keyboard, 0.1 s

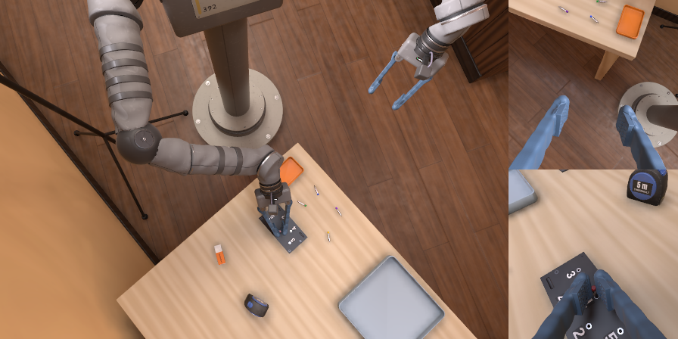R 83 1011 -40, 19 61 -76, -97 0 -24, 5. L 354 807 326, -25 91 -34, -81 0 59, 60. Camera 1053, 0 99 15, 100 0 0

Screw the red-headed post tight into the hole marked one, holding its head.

R> e8 x5
